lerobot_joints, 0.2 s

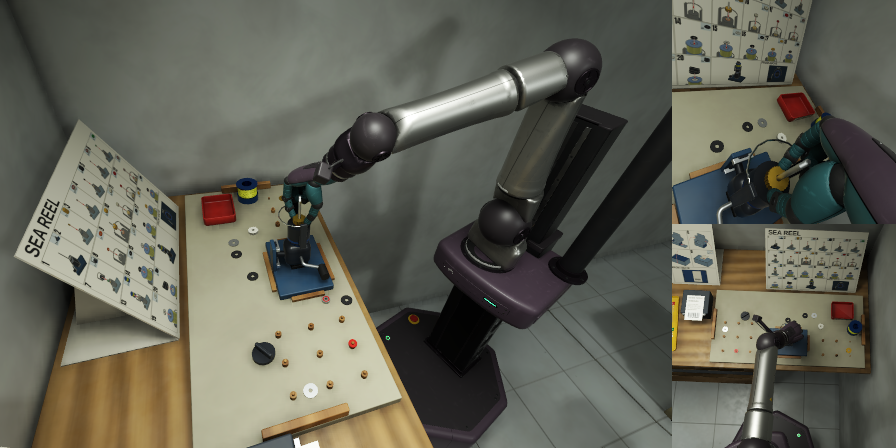R joints 12 8 -9 99 -33 48 67, 491 -229 1030, 8 1 -100, 35 -93 2, 11, tips 14 29 124, 15 66 125, 7 44 64, -10 41 57, -21 41 52. Torso joints 576. Base. Camera 809 232 1484, -52 -57 -64, -79 61 9
{"j1.pos": 11.9, "j2.pos": 8.1, "j3.pos": -9.1, "j4.pos": 99.2, "j5.pos": -32.6, "j6.pos": 48.0, "j7.pos": 66.9, "grip.pos": 11, "thumb_x.pos": 14.3, "thumb_y.pos": 29.4, "thumb_z.pos": 123.9, "index_x.pos": 14.8, "index_y.pos": 66.2, "index_z.pos": 125.2, "middle_x.pos": 6.9, "middle_y.pos": 44.5, "middle_z.pos": 64.4, "ring_x.pos": -9.6, "ring_y.pos": 41.2, "ring_z.pos": 57.2, "little_x.pos": -21.4, "little_y.pos": 41.2, "little_z.pos": 52.0, "t1.pos": 575.6, "forward.pos": 0.0, "left.pos": 0.0, "turn_left.pos": 0.0}

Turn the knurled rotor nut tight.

{"j1.pos": 13.9, "j2.pos": 6.8, "j3.pos": -9.0, "j4.pos": 100.6, "j5.pos": -28.2, "j6.pos": 42.7, "j7.pos": 55.3, "grip.pos": 15, "thumb_x.pos": 14.3, "thumb_y.pos": 26.4, "thumb_z.pos": 123.9, "index_x.pos": 14.8, "index_y.pos": 69.2, "index_z.pos": 125.2, "middle_x.pos": 6.9, "middle_y.pos": 44.0, "middle_z.pos": 65.7, "ring_x.pos": -9.7, "ring_y.pos": 41.3, "ring_z.pos": 57.4, "little_x.pos": -21.7, "little_y.pos": 40.6, "little_z.pos": 52.6, "t1.pos": 575.6, "forward.pos": 0.0, "left.pos": 0.0, "turn_left.pos": 0.0}
